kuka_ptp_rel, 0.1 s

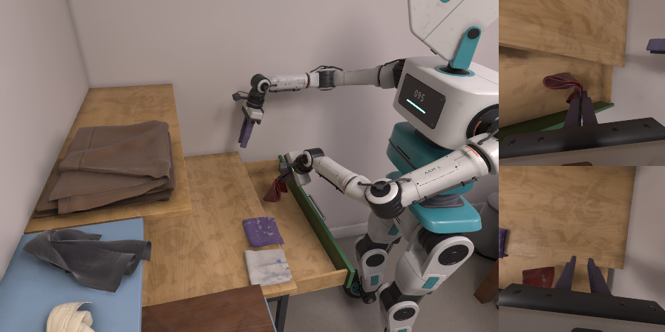R joints 67 44 -63 69 -112 79 12, 624 -345 914, 25 4 -97, 14 -99 0, 29. L joints 56 0 -85 72 -127 43 95, 476 -209 816, 24 -60 -76, 27 -71 65, 4. Torso joints 409. Base. Camera 736 825 1575, -10 -83 -55, -99 10 3

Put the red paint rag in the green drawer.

R: PTP_REL {A1 0.00, A2 0.02, A3 0.00, A4 0.06, A5 0.00, A6 0.01, A7 0.03}
L: PTP_REL {A1 0.02, A2 -1.36, A3 0.15, A4 -2.43, A5 1.10, A6 -0.77, A7 -1.79}
L: GRIP(1.3)
